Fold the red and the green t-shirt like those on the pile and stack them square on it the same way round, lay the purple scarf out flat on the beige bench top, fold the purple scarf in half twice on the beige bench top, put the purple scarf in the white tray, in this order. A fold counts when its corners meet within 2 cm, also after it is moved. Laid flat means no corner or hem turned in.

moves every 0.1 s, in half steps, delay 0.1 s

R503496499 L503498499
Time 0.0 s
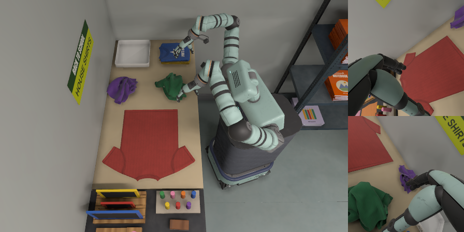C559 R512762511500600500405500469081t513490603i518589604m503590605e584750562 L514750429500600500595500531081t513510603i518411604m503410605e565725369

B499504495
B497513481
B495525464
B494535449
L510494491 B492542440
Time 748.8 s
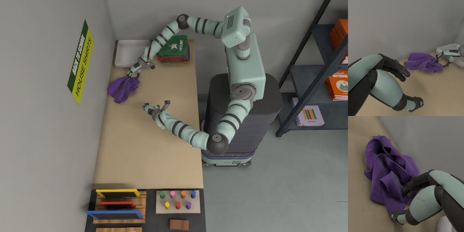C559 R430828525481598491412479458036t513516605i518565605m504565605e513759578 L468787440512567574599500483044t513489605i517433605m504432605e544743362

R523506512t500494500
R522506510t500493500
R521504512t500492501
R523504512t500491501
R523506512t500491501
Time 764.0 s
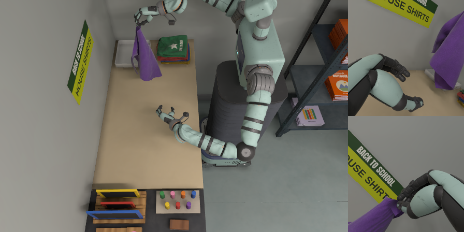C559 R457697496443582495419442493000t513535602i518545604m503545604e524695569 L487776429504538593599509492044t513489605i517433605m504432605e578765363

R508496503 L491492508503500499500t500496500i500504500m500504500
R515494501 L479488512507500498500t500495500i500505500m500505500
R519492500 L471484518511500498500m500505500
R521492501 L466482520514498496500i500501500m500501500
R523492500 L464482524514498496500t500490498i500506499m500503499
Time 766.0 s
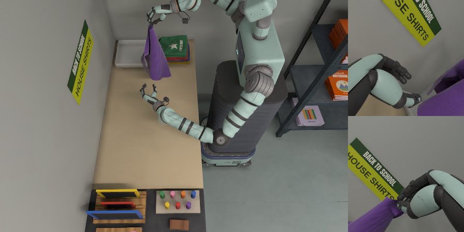C559 R473694494443582495418443492000t513535602i518545604m503545604e527689570 L464765459501494600600501499032t513483605i517438606m504439605e555778389

R506496500 L502496513
hold
L502496501
hold
hold
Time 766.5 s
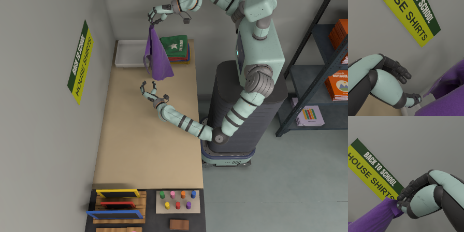C559 R473694493443582495418443492000t513535602i518545604m503545604e527689570 L464765462500491600600500500032t513483605i517438606m504439605e554779390

hold
hold
hold
hold
hold
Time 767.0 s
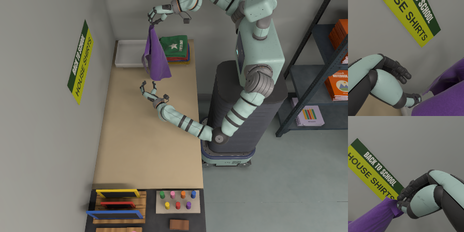C559 R473694493443582495418443492000t513535602i518545604m503545604e527689570 L464765462500492600600500500032t513483605i517438606m504439605e554779390

hold
hold
hold
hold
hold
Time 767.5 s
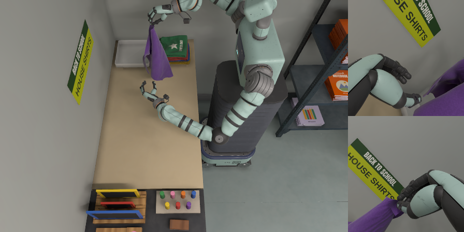C559 R473694493443582495418443492000t513535602i518545604m503545604e527689570 L464765462500492600600500500032t513483605i517438606m504439605e554779390

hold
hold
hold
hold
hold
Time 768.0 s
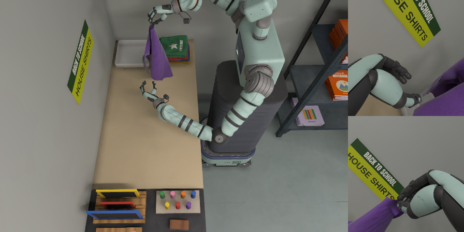C559 R473694493443582495418443492000t513535602i518545604m503545604e527689570 L464765462500492600600500500032t513483605i517438606m504439605e554779390

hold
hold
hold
L509498503500494500500t500496500i500503500m500502500
L515500505502486501500t500496499m500501500
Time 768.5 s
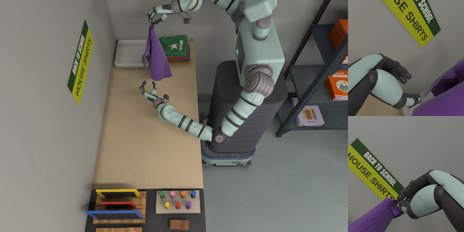C559 R473694493443582495418443492000t513535602i518545604m503545604e527689570 L464765462498492600600500502031t513482605i517439606m504439605e555779389

L518500508502480501500t501488498i500507499m500503500
L519498513502476501500t500498500i500503500m500503500
L518494515502476501500t500494499i500505499m500502500
L516494516501476503500t499503501i500499500m500501500
L513498513504476501500
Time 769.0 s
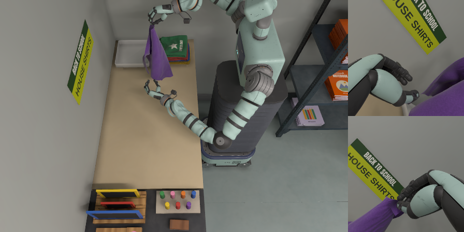C559 R474694493443582495418443492000t513535602i518545604m503545604e527689570 L468765465479490597598501521019t513475604i517445605m504442605e555772381

L508500513502474501500
L507498517502474501500t500502500
L506496519502476501500
L502496520500478500500
L497496520500480500500
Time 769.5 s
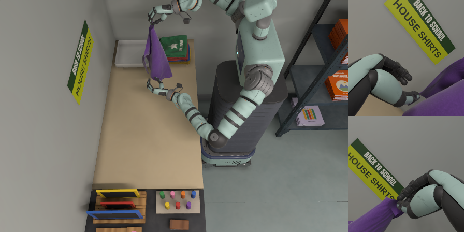C559 R473694493443582495418443492000t513535602i518545604m503545604e527689570 L468765468457488589590501543023t513478604i517443605m504442605e549765380

L492494523500482500500
L487494525500484500500
L485494525500486500500
L486492523500490500500
L488492521
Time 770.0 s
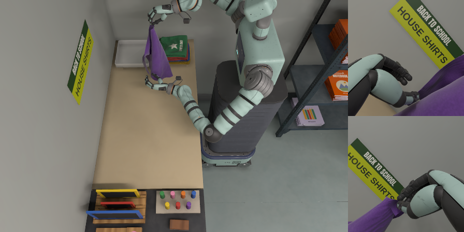C559 R473694493443582495418443492000t513535602i518545604m503545604e527689570 L464765474444488582582501557023t513478604i517443605m504442605e545769389

L488492521
L488494521
L488494521
L490494516
L494494511
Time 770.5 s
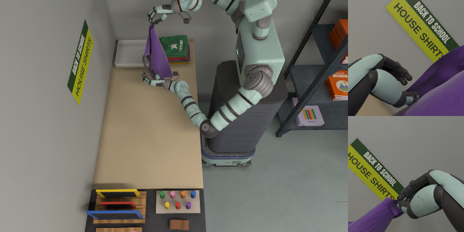C559 R473694494443582495418443492000t513535602i518545604m503545604e527689570 L460764480443488581582501557023t513478604i517443605m504442605e541770395

hold
hold
hold
hold
L502498501
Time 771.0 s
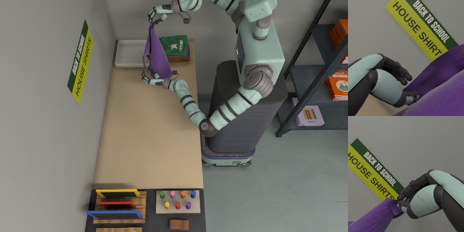C559 R473694494443582495418443492000t513535602i518545604m503545604e527689570 L460764481443488581582501557023t513478604i517443605m504442605e540769397

L501498498
hold
hold
hold
hold
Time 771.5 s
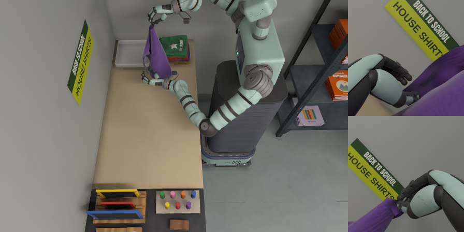C559 R473694494443582495418443492000t513535602i518545604m503545604e527689570 L460764481443488581582501557023t513478604i517443605m504442605e540769396

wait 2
L501496503t500495500i500504500m500504500
hold
L501496503503498499500i500504500m500504500
L501496503t500496500i500504500m500504500
L501496503t500496500i500504500m500504500
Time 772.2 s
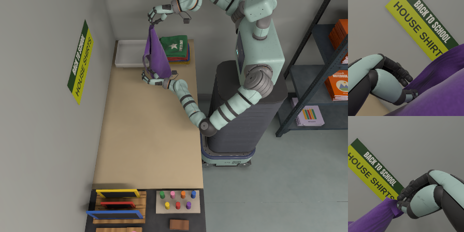C559 R473694494443582495418443492000t513535602i518545604m503545604e527689570 L459764481442487581581499558015t513474604i517447605m504446605e540770397

L501496504t500496500i500504500m500504500
Lt500496500i500505500m500504500
Lt500496500i500505500m500504500
Lt500496500i500505500m500505500
Lt500496500i500505500m500505500
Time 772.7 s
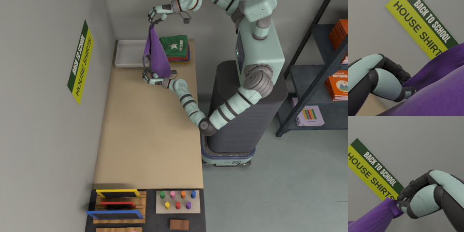C559 R473694494443582495418443492000t513535602i518545604m503545604e527689570 L459763482442487581581499558003t513468604i517453605m504452605e539770398

Lt500496500i500505500m500505500
Lt500495500i500506499m500505500
Lt500494500i500506498m500505500
Lt500493499i500506498m500505500
Lt500492498m500502499
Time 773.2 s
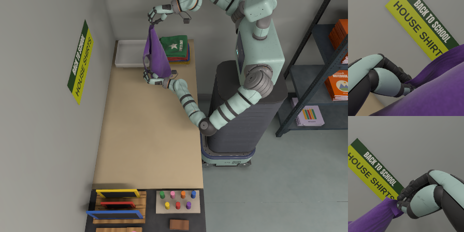C559 R473694494443582495418443492000t513535602i518545604m503545604e527689570 L459763482442487581581499558000t512467606i518456606m504459606e539770398

Lt502483494i498512495m500505497
Lt502475490i497517492m500507495
Lt503474490i497518492m500508496
Lt503474489
hold
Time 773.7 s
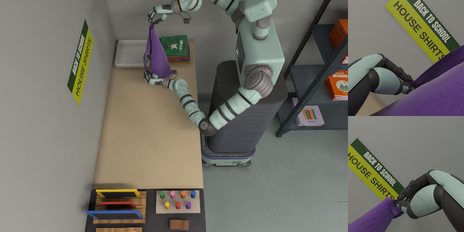C559 R473694494443582495418443492000t513535602i518545604m503545604e527689570 L459763482442487581581499558000t511463605i519459605m502461605e539770398

hold
Lt504476490
Lm502507496
hold
hold
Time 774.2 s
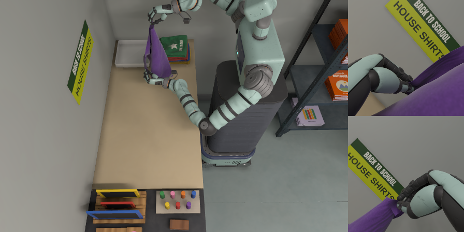C559 R473694494443582495418443492000t513535602i518545604m503545604e527689570 L459763482442487581581499558000t511463605i520459605m502461605e539770398

hold
hold
hold
L503494491500506500500
L506494481498514499500
R502498501500502500500 L508492471498522499500
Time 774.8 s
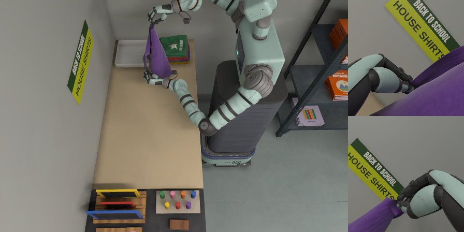C559 R473694494443582494418443492000t513535602i518545604m503545604e527689570 L459763480445488583583499555000t511463605i520459605m502461605e540768394

R501498503 L507490467500526500500
L507488467500526500500
R503498503 L506488470498526499500
R504500506501500498500 L505488472496528501500
R502500507 L505488474496528501500m502508496
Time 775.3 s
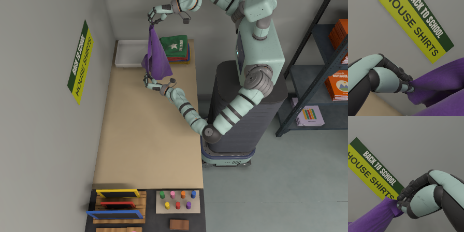C559 R473694494443582495418443493000t513535602i518545604m503545604e527689570 L461761473464489592593499536000t511462605i520459605m502461605e543763384

R502500507 L505488474496526501500
R504500506 L504486476496526501500
R504502508499500497500 L504486476496526499500
R501504509 L504486476494526498500
R501504509 L503486480494526500500
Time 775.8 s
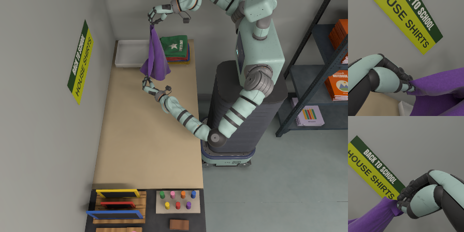C559 R473695496445583495417445493000t513535602i518545604m503545604e527690572 L462759465491493599600500509000t512463605i520460605m506459606e550768382

R503504510 L501484484495526502500
R503504510499500497500 L501480484490520503500
R502504511497498497500 L503474484482514502500
R504504514494496498500 L503470486477510505500
R505506516492496497500 L502466488475506506500
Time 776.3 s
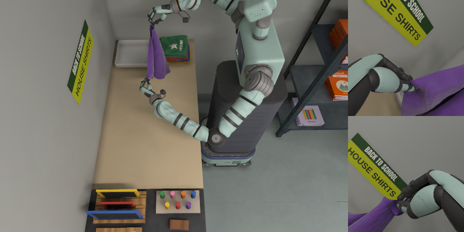C559 R473697498446584494416446493000t513535602i518545604m503545604e528691574 L463755460509502600600501491000t513463605i520459605m506460606e547765382

R504508518493496496500 L502462488474504508500
R502508520493496496500 L502460488474504508500
R501508522493494496500 L501458492475506506500
R501508522493494496500 L499456491475506506500
R502506518494496498500 L498462493479504506500
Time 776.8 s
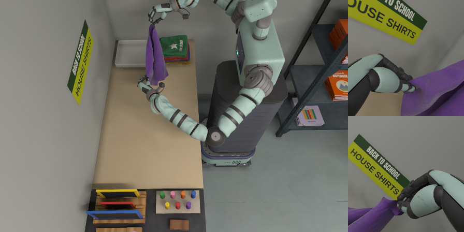C559 R473700502450585486415448492000t513535602i518545604m503545604e530695581 L463746456513526596599504486000t513463605i520459605m506460606e543749375

R502504511496498499500 L501472496486502504500
R502500505 L503484499
R503498503498500499500
hold
hold
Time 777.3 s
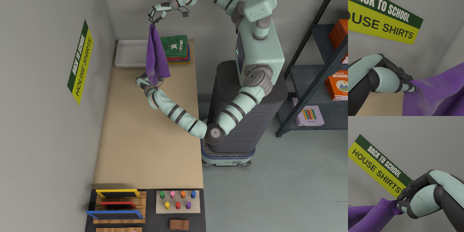C559 R473702505452585482414450492000t513535602i518545604m503545604e531697585 L462741455514537592598505483000t513463605i520459605m506460606e541742373

hold
hold
L503496503
L504496506
hold
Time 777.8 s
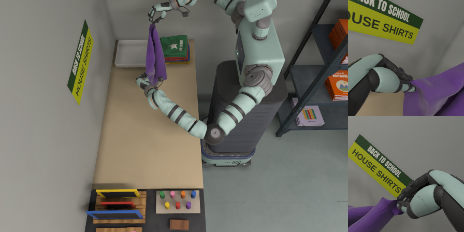C559 R473702505452585481414450493000t513535602i518545604m503545604e531697585 L462741455514537592598505483000t513463605i520459605m506460606e541742374

hold
hold
hold
hold
B499506500
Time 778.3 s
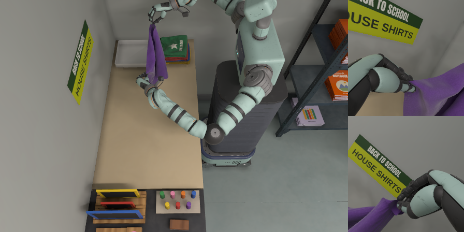C559 R473702505452586481414450493000t513535602i518545604m503545604e531697585 L462741456514537592598505483000t513463605i520459605m506460606e541742374

B497518500
B494532500
R507494479 B492544501
B490553501
B489557501
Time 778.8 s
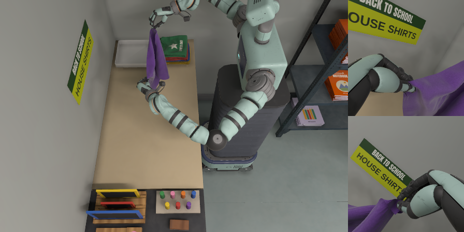C559 R475702494452585481414450493000t513535602i518545604m503545604e533697571 L465741445514538592598505483000t513463605i520459605m506460606e544742360

B490555501
B491549501
B493540501
B495527501
B498512500
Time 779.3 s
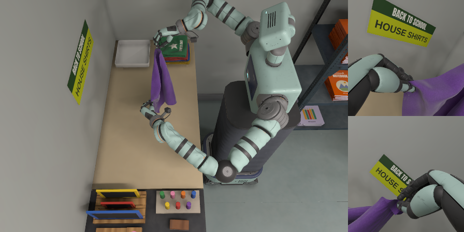C559 R481702460452586482414450492000t513535602i518545604m503545604e540697542 L471741411513537592599505484000t513463605i520459605m506460606e549742330

hold
hold
hold
hold
hold
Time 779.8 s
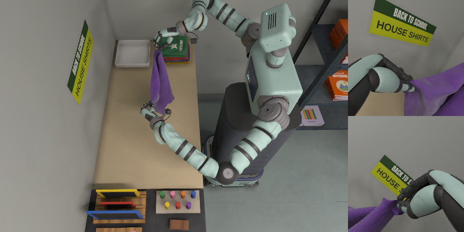C559 R481702462452585481414450492000t513535602i518545604m503545604e539697541 L471741413513538592599505484000t513463605i520459605m506460606e550742330

hold
hold
hold
hold
hold
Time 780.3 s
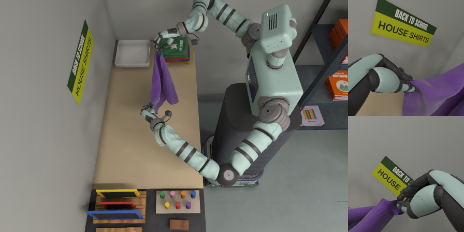C559 R481702460452586481414450492000t513535602i518545604m503545604e539697541 L471741411513537592599505484000t513463605i520459605m506460606e550742329

hold
R502504507494498498500 L502480501494498504500
R499514515489496494500 L499462502489498509500
R497520522485494493500 L499446508485498514500
R495524528482494490500 L501438511482496517500
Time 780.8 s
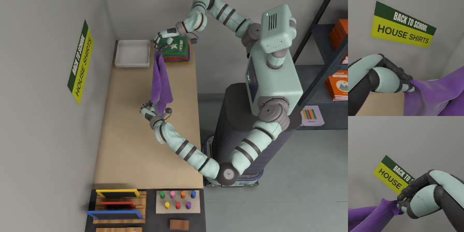C559 R481704461454586477413451493000t513535602i518545604m503545604e540699543 L470737411511541590598508484000t513463605i520459605m506460606e549738329

R495528526480492489500 L501434511480496516500
R495528520480492489500 L501432511479496518500
R495526515482492490500 L502434511479496518500
R496526511482492490500 L503436510480496516500
R497526509480494489500 L503436510480496516500
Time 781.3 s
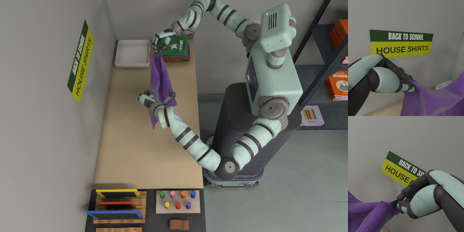C559 R479712467465584460409459494000t513535602i518545604m503545604e544708551 L470721414500559581597521485000t513463605i520459605m506460606e546723330

R495526509480494489500 L504434512479496518500
R496526505482494492500 L506434513481494519500
R497524501480496491500 L506436513483492518500
R498524499480496489500 L508438513485490518500
R498524495480496489500 L512438515487488519500
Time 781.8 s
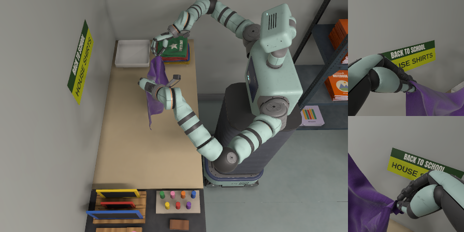C559 R478719468475578443406467496000t513535602i518545604m503545604e547715555 L469704416485572568593533485000t513463605i520459605m506460606e544710333

R497524490480498489500 L512438515490488518500
R498524487480498489500 L513438517490490518500
R499524483480498489500 L515440518490490518500
R498524480480498489500 L517440518489488520500
R500524477480498489500 L519440519487488519500
